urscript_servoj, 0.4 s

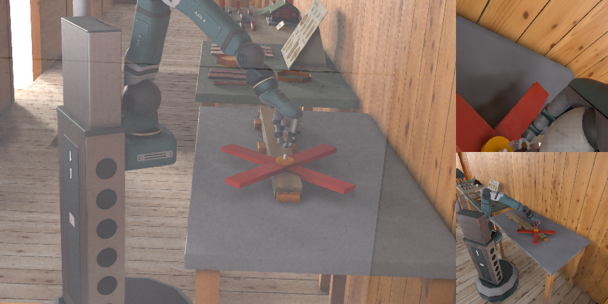R joints 67 4 117 21 0, 272 -453 929, 1 -2 -100, 40 -92 2, 4, tips 15 32 125, 16 58 126, 6 45 63. Torso joints 471. Base. Camera -757 -1937 1509, 47 82 -32, 87 -49 5
servoj([1.1628, 0.0667, 2.0494, 0.3604, 0.0000])
rq_move(243)
set_thumb([0.015, 0.032, 0.125])
set_index([0.016, 0.058, 0.126])
set_middle([0.006, 0.045, 0.063])
set_torso([0.471])
set_base([0.000, 0.000, 0.0000])

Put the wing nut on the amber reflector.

servoj([1.1512, 0.0884, 2.0738, 0.3141, 0.0077])
rq_move(255)
set_thumb([0.016, 0.046, 0.121])
set_index([0.018, 0.045, 0.120])
set_middle([0.006, 0.045, 0.062])
set_base([0.000, 0.000, -0.0001])
